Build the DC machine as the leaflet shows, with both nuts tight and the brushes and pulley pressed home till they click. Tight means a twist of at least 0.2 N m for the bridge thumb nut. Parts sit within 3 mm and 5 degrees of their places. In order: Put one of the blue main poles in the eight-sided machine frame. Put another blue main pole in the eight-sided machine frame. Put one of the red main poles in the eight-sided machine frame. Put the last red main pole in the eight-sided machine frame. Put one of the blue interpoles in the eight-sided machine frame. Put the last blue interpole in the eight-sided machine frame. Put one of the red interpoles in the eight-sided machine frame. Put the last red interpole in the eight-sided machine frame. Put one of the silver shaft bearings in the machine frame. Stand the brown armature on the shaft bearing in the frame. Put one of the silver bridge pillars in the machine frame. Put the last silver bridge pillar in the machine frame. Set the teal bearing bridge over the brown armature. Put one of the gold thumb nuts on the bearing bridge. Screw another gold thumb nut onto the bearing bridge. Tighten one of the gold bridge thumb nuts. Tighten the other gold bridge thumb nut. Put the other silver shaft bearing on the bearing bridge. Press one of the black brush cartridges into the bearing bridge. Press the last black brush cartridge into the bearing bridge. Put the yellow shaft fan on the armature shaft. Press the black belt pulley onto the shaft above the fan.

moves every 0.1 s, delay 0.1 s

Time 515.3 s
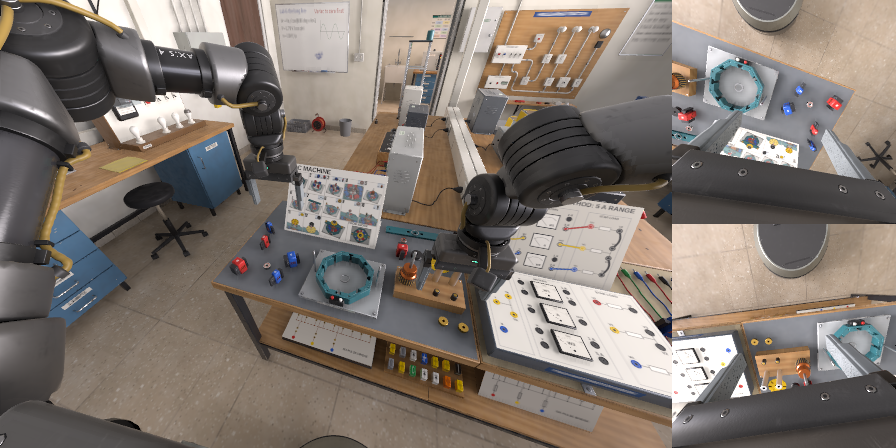C540 R558599313500600500402500520110e609505288 L463586370500600500402500519110e422505324

hold
B500500497
B500500489
B500500478
L502499500 B500500466
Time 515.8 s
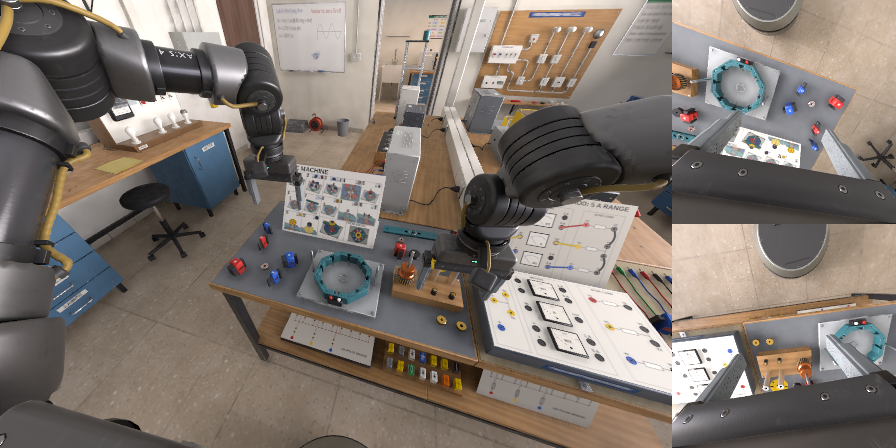C540 R558599313500600500402500520110e610505288 L463587370500600500402500519110e422505324

R503500499 B500500456
B500500446
L502500500 B500500438
B500500430
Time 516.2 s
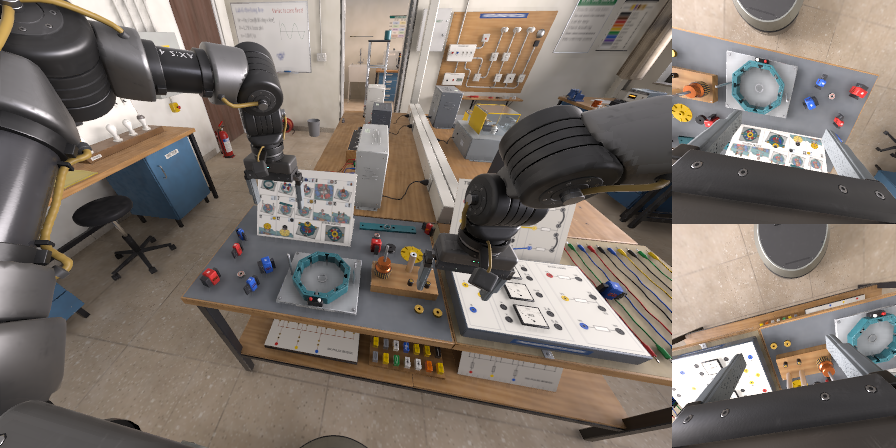C540 R558599313500600500402500520110e608505290 L463586370500600500402500519110e420505322

B500500426
L501499499 B500500420
R501500499 B500500419
B500500416
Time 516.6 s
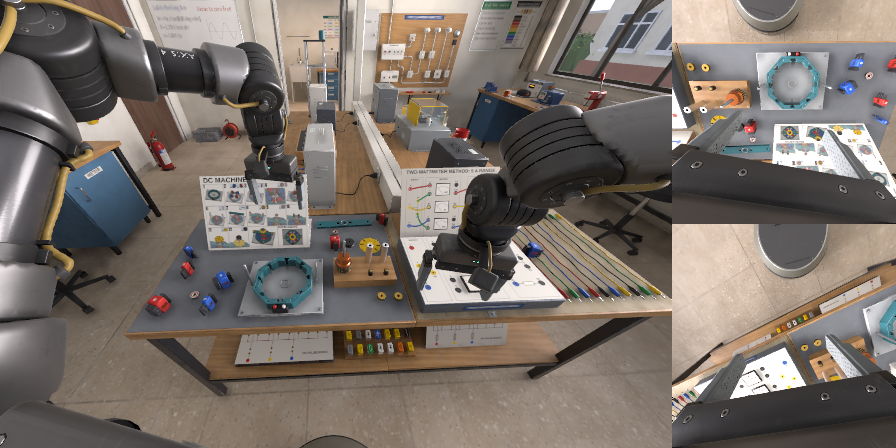C540 R558599313500600500402500520110e610505287 L464586370500600500402500519110e423505324

B500500418
B500500421
B500500424
B500500429
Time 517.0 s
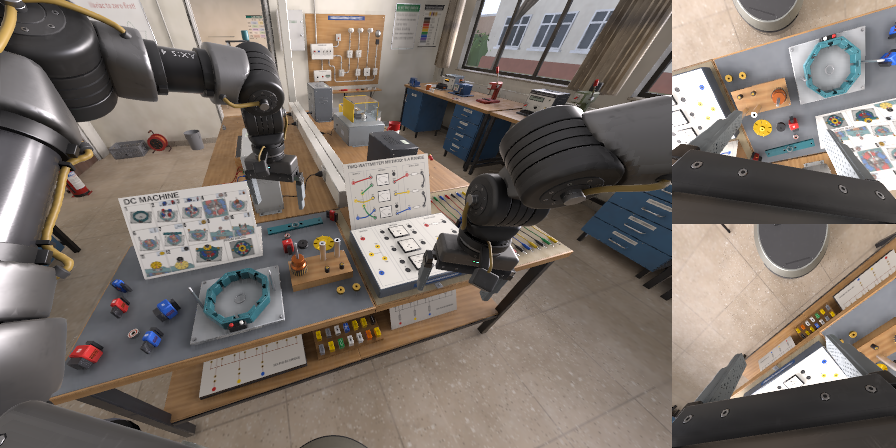C540 R558599313500600500402500520110e608505291 L464586370500600500402500519110e419505322

B500500436
B500500443
L499500500 B500500453
B500500463
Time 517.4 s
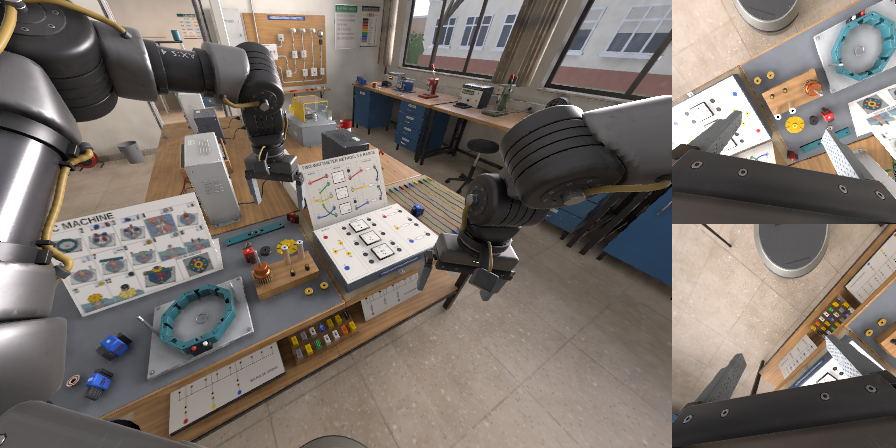C540 R558599313500600500402500520110e608505290 L464586370500600500402500519110e420505323

R498500500 L498500500 B500500474
L497500499 B500500485
R498500501 L497500499 B502500495
B511500499
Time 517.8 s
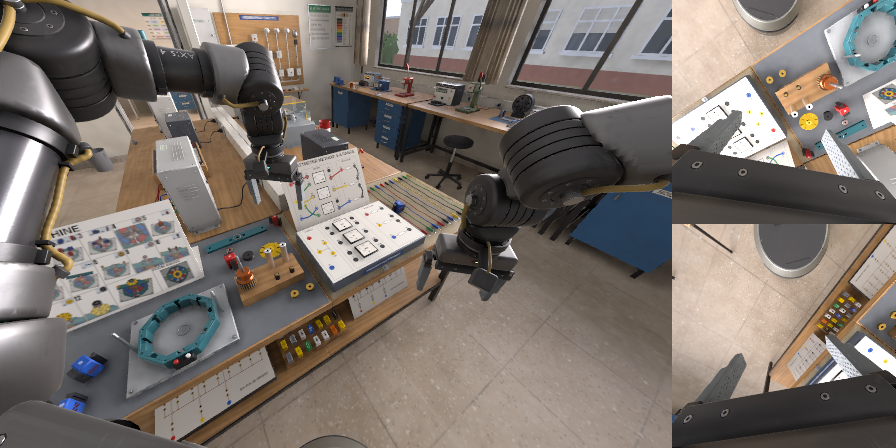C540 R558599313500600500402500520110e609505288 L463586370500600500402500519110e422505324

B524500499
B537500498
B548500497
B557500496
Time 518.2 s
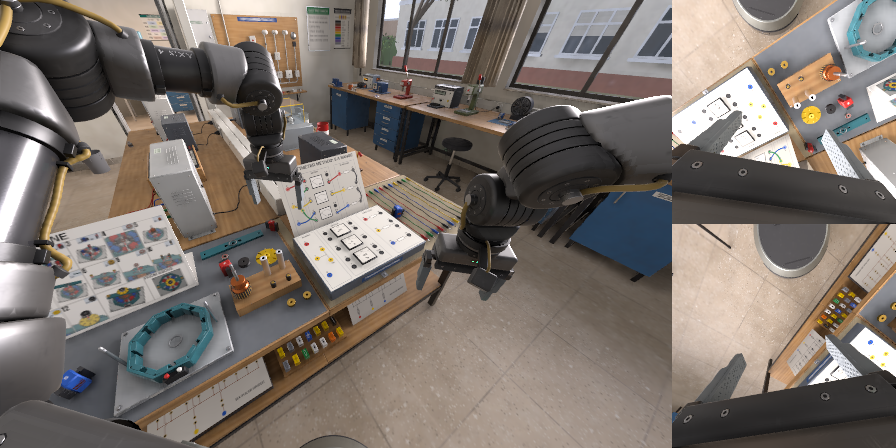C540 R558599314500600500402500520110e609505287 L463586370500600500402500519110e422505323

B563500495
B564500495
B562500495
B559500496
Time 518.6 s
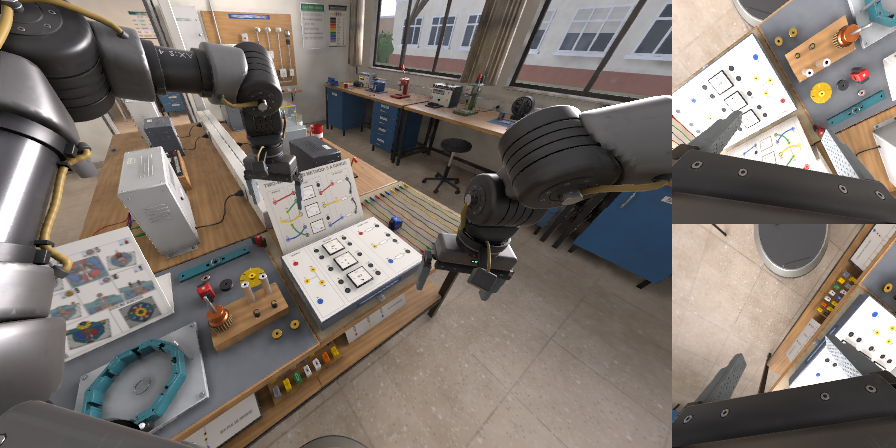C540 R558599313500600500402500520110e609505284 L463586370500600500402500519110e421505320

B552500496
B543500496
B530500497
B516500499
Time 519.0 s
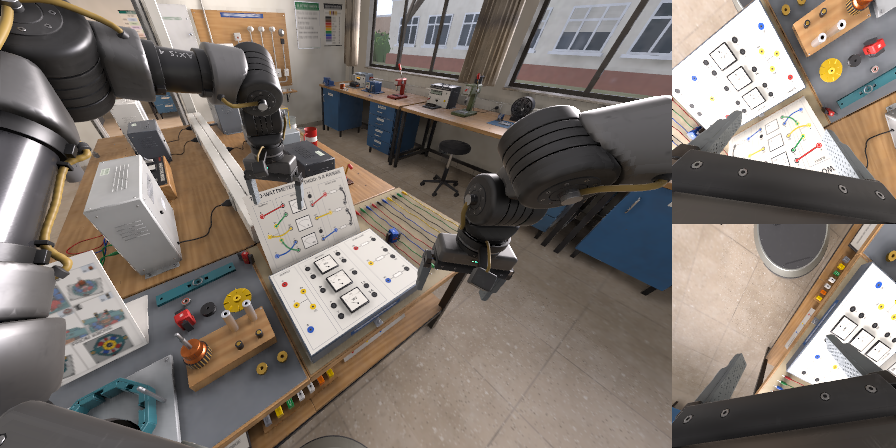C540 R558599313500600499402500520110e609505285 L463587370500600499402500519110e421505321

B505500503
B500500511
B499500522
R498499501 L498501501 B500500534
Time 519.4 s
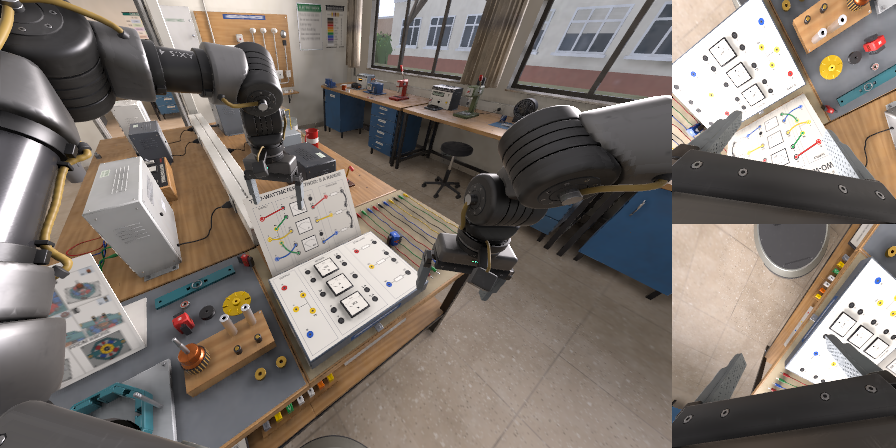C540 R558599314500600500402500520110e610505288 L463586370500600500402500519110e423505326

B500500544
L497502502 B500500554
B500500562
B500500570
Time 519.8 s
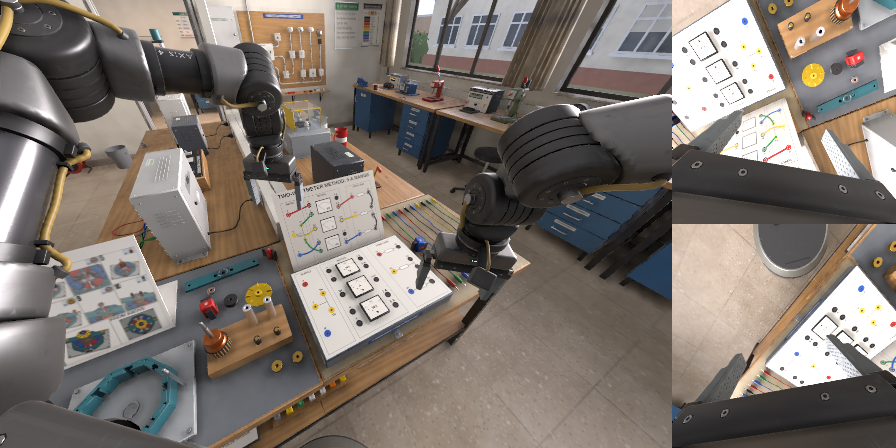C540 R558599313500600500402500520110e611505285 L463587370500600500402500519110e424505325

B500500575
R499500500 B500500579
B500500583
L499500500 B500500582
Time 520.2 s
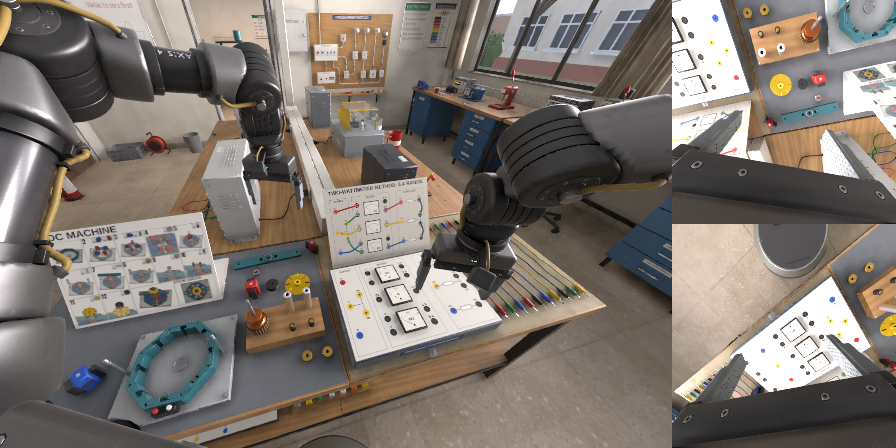C540 R558599314500600500402500520110e611505285 L463586370500600500402500519110e424505326

B500500583
B500500579
B500500576
B500500570
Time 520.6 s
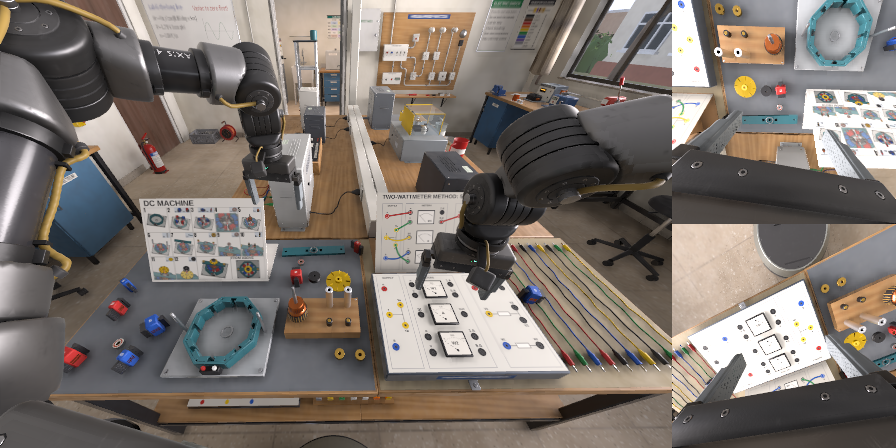C540 R558599314500600500402500520110e611505285 L463586370500600500402500519110e425505326

B500500562
B500500555
B500500545
R501500499 B500500534
